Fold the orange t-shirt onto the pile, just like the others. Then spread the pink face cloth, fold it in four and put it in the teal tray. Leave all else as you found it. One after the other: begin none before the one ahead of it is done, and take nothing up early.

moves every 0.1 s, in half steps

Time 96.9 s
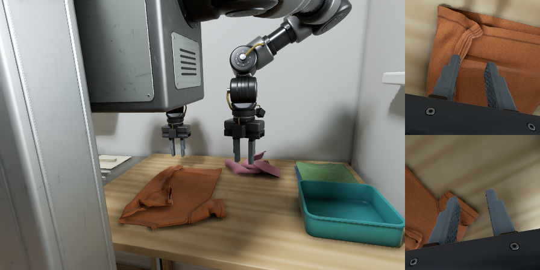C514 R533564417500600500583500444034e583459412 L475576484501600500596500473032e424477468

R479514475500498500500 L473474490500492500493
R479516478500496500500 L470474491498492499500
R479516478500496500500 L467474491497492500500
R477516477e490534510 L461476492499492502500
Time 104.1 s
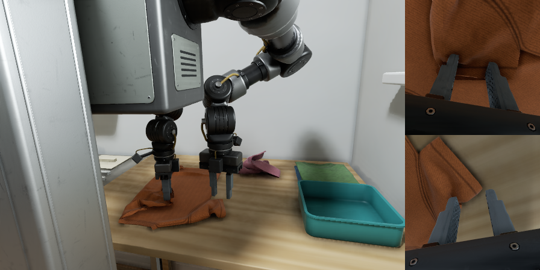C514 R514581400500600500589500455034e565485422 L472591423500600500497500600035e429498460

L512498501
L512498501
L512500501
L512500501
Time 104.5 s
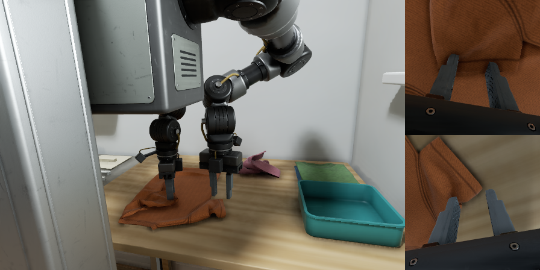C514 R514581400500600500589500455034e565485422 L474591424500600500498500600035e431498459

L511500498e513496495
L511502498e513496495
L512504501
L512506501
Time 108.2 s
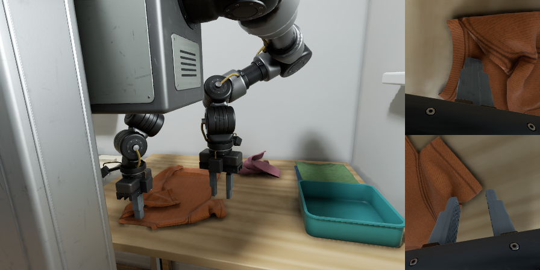C514 R514581400500600500589500455034e565485422 L454594399500600501529500596000e436504453

L484500501
L485500504
L485500504
L486500502
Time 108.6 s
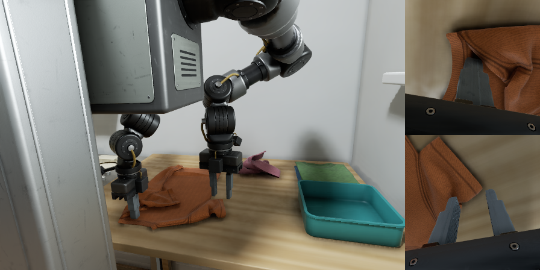C514 R514581400500600500589500455034e565485422 L450594400500600500529500596000e434505455

L484500501
L484500501
L486500502
L485500504
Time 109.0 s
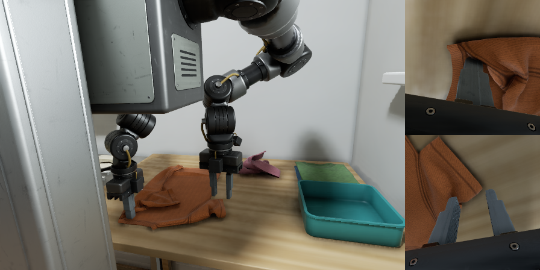C514 R514581400500600500589500455034e565485422 L447594400500600500529500596000e431505455

L483498503
L484498501
L486498502e493494507
L485498504e491496506
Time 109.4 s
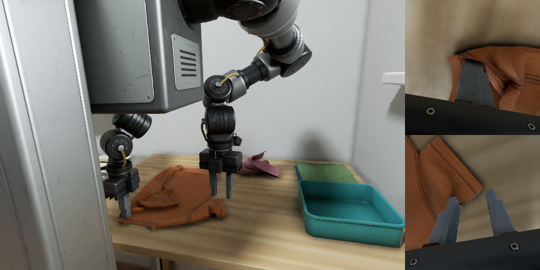C514 R514581400500600500589500455034e565485422 L444594401500600500529500596000e429505457

L485498504e488498506
L486496502e491498506
L492486501e504488505
L499476502
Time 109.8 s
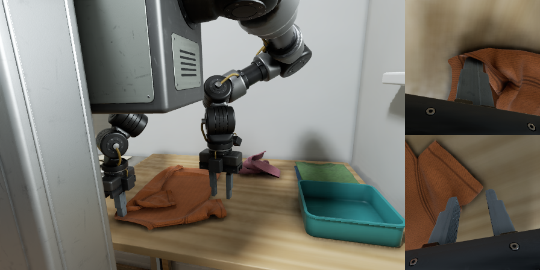C514 R514581400500600500589500455034e565485422 L441592401500600500529500596000e428504458

L505470503
L505470503
L503470507500502500500
L500470510500506500500
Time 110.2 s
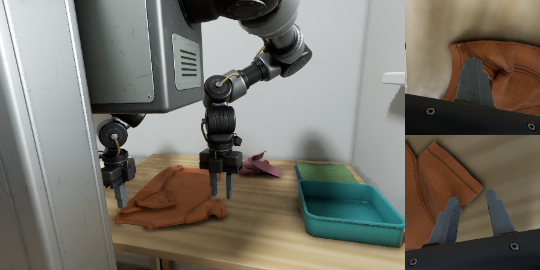C514 R514581400500600500589500455034e565485422 L442586402500600501529499596000e431498459

L498468513500508500500e514454512
L497468515500510500500e517442514
L492468519500510500500e501450516
L489468522500510500500e483460520
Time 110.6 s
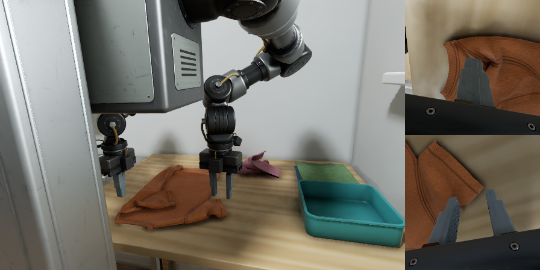C514 R514581400500600500589500455034e565485422 L441579406500600501536499593000e433487462

L486470527500510500500e472462522
L481470531499510502500
L480472532500510500500
L478476534500510500500
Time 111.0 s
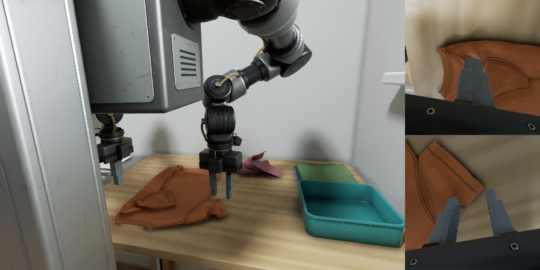C514 R514581400500600500589500455034e565485422 L437572412500600500543499590000e425479467

L477478535500510500500
L476482537500508500500
L476484534500508500500
L477486533500506500500
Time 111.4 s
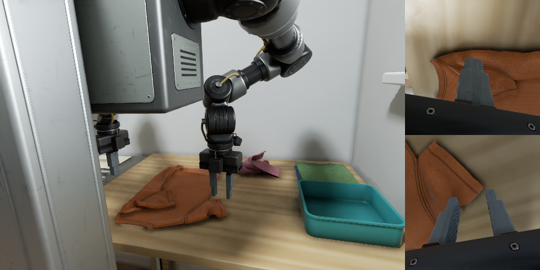C514 R514581400500600500589500455034e565485422 L432568420500600500549500587000e411473471

L477490533500506500500e430490509
L480492528500506500500e438496505
L488496516
hold
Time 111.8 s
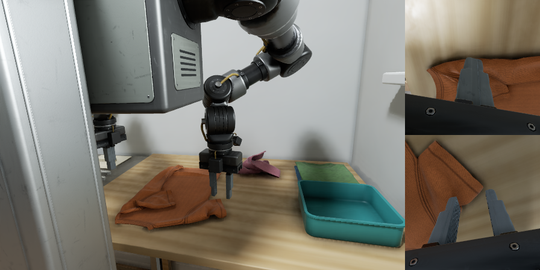C514 R514581400500600500589500455034e565485422 L428566426500600500552500585000e399471473

L500500500
hold
L499500502500500500510
R498502499500494500500 L494498508500502500507
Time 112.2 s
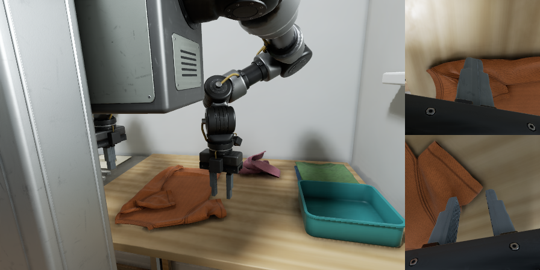C514 R514581400500600500589500455034e565485422 L428566426500600500552500585000e398471473

R497504500500490500500 L490498517500504500509
R497506500500486500500 L488498524500504500500
R497508498500484500500 L487496525500504500505
R497510498500482500500 L483496527500506500500
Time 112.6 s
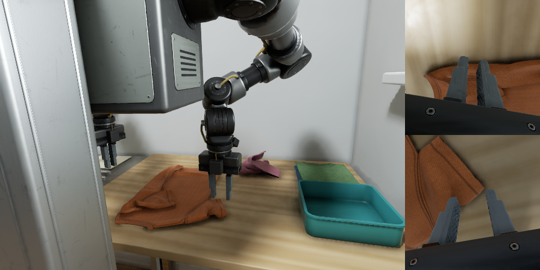C514 R513582400500600500593500465034e565486421 L425565431500600500555500584012e391470473

R498510499500480500500 L484496530500506500505
R497512498500480500500 L482496532500506500500
R497514498500480500500 L481496533502508501506
R497516498500480500500 L482496536502508501500
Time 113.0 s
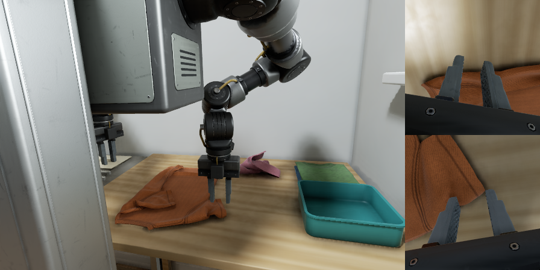C514 R513585400500600500598500479034e564489421 L421565438500600500559500580023e380467472

R498516499500478500500 L481496533500506500505
R497516498500480500500 L482498532500506500500
R497518498500480500500e505530486 L482498532500506500504
R497518498500482500500e507532483 L484496530500506500500
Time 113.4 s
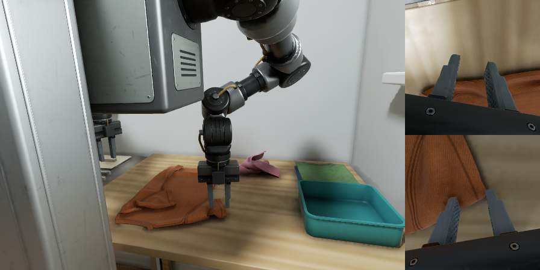C514 R512589399500600500600500495034e564494419 L417564445500600500563500577032e371466470

R500518497500484500500 L486496527500506500503
R498516499502486501500 L488496524500504500500
R497514498502488501500 L489498519500504500500
R498508499500492500497
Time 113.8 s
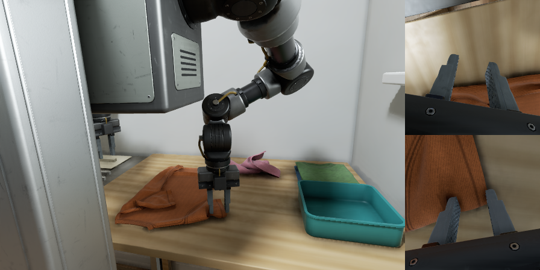C514 R511593399500600500600500506034e565497417 L415563450500600500566500575035e365464468

R500502500 L498500503
hold
hold
hold
hold
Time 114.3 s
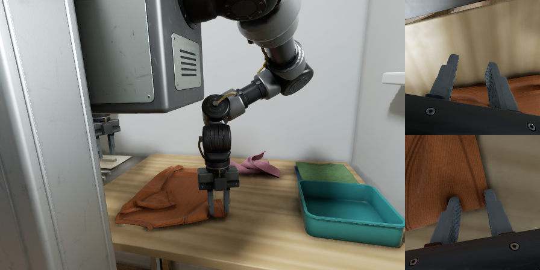C514 R511593399500600500600500508031e565498417 L414563451500600500567500575035e365464468

hold
R500504500
hold
R500504500
R500504500
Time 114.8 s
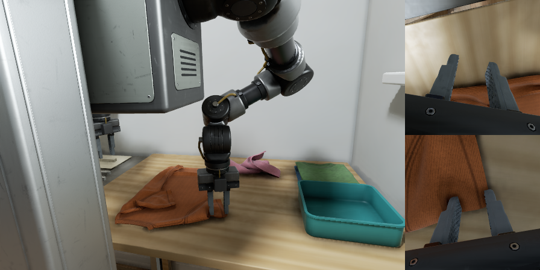C514 R511594399500600500600500508031e565498417 L414563451500600500567500575035e365464468

R500506500
hold
R500504500
R500504500
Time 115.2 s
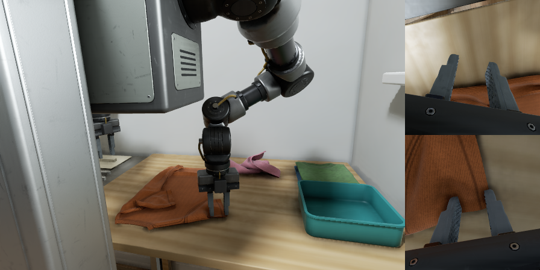C514 R511595399500600500600500508031e565499417 L414563451500600500567500575035e365464468

R498506499
hold
R500504500
hold
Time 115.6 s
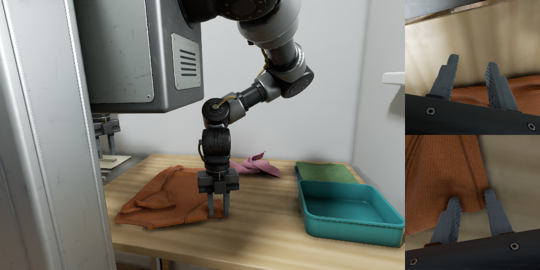C514 R511595399500600500600500508031e565499416 L414563451500600500567500575035e365464468

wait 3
R501504498500500500495
hold
hold
R500504500
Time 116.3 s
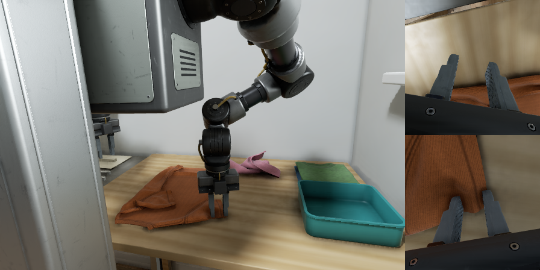C514 R511595399500600500600500508026e565499416 L414563451500600500567500575035e365464468

R500504500500502500495
hold
R500504500500500500500
hold
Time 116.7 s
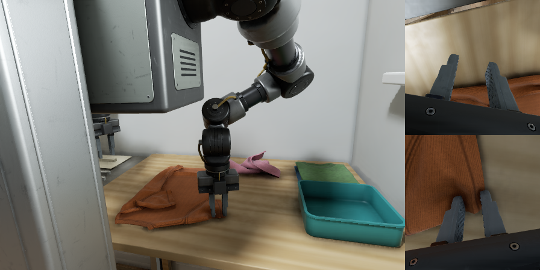C514 R511595399500600500600500507021e565500416 L414563451500600500567500575035e365464468

R500504500500500500495
hold
hold
hold
R501506498500500500495
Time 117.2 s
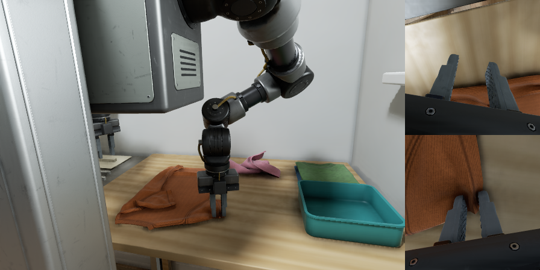C514 R511595399500600500600500507012e565500416 L414563451500600500567500575035e365464468

hold
R503504500
hold
R500504500500500500497
hold
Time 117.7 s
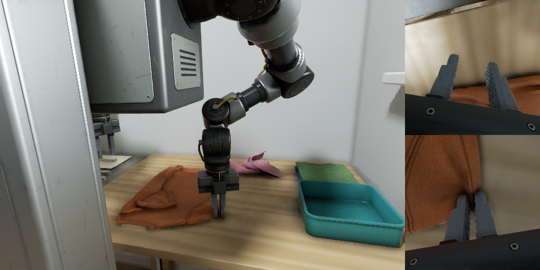C514 R511595399500600500600500507008e565500416 L414563451500600500567500575035e365464468

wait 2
R501504498500500500497
hold
R500504500500500500504
hold
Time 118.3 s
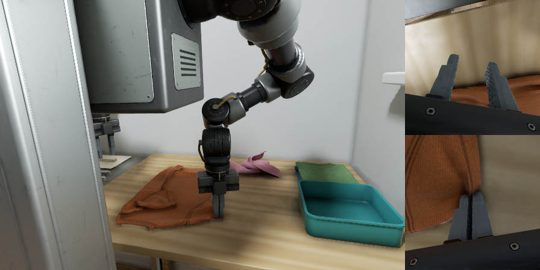C514 R511595399500600501600500507003e565500416 L414563451500600500567500575035e365464468

R500506500498500499495
hold
R501504498
hold
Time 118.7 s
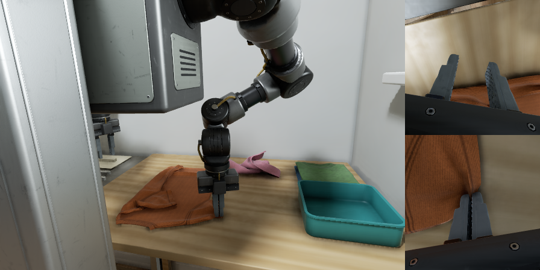C514 R511595399500600500600500507002e564500417 L414563451500600500567500575035e365464468

hold
hold
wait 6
R501494498500498500500
R500486497
